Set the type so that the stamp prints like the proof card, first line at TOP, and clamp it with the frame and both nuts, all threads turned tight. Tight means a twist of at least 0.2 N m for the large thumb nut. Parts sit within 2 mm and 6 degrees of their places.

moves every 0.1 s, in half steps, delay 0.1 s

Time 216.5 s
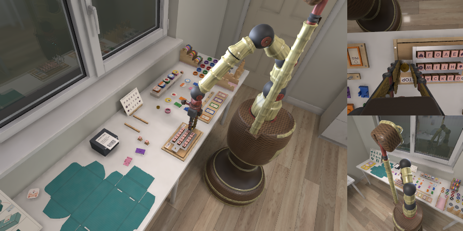C546 R547752478500600500447500415029e612600487

hold
Re499512499
hold
hold
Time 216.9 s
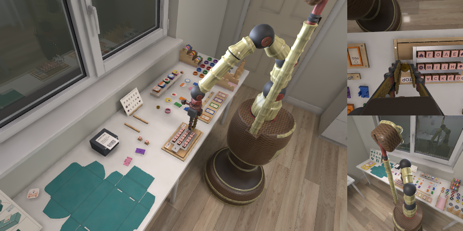C546 R547751478500600500447500415024e612601487

hold
hold
R501496499500500500490
R501496499500508500500
R501498499500546500500
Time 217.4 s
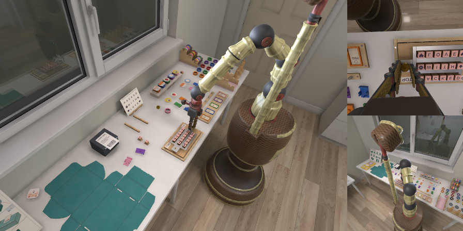C546 R547751478500600500446500416023e612601487

R501498499500586500500
R501498499500608500500
R501498499501614501500
R501498499501614501500
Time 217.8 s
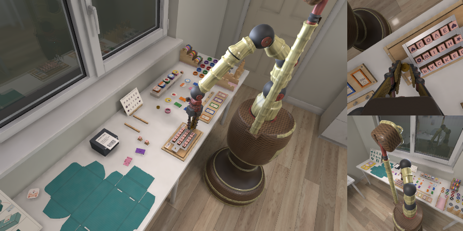C546 R547751478500600500408500460023e612601487

R503498497500614500500
R501498499500614500500
R503498497500616500500
R501498499500616500500
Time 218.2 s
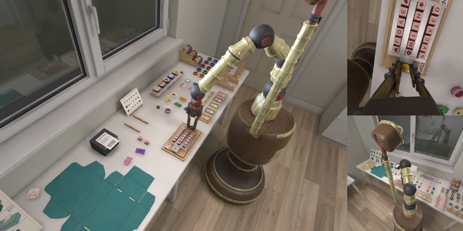C546 R547751478500600500407500538023e612601487

R501498499500614500500
R501498499501614501500
R500498497501614501500
R500498497501614501500
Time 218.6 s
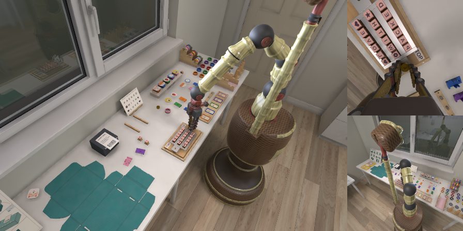C546 R547751478501600501463500593023e612601487

R500496497500614503500
R500496497500616503500
R500496497501616501500
R500496497501614501500
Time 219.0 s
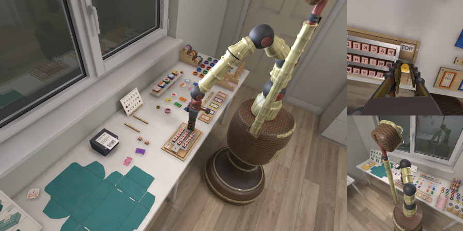C546 R547751478501600500542500591023e612601487

R500498497501614501500
R501496499501614501500
R500496500501614501500
R500496500501614501500
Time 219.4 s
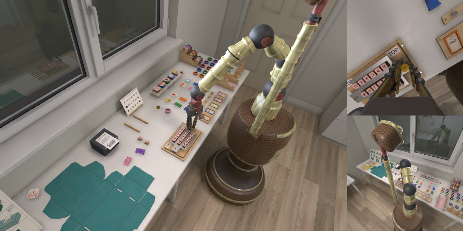C546 R547752478501600500597499524023e612601487

R500496500501616501500
R501496499501616501500
R501496499501614501500
R501496499501612501500
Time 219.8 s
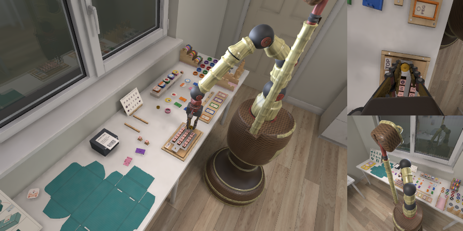C546 R547752478501600500589500454023e612601487

R501496499501606501500
R501496499501570501500
hold
hold
